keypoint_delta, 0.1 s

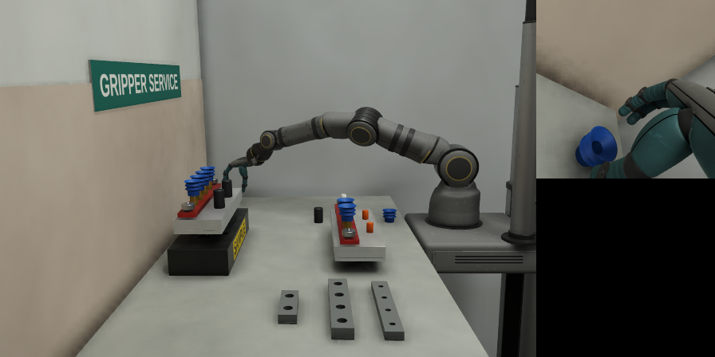R -122 354 1676, -21 97 15, -79 -26 55, 57, tips 13 4 105, 20 74 105, 5 74 106. Base. Camera 413, -1 20 98, 100 3 0

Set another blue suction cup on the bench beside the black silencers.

R501500499503502497496500502t500500500i500500500m500500500 B500500500
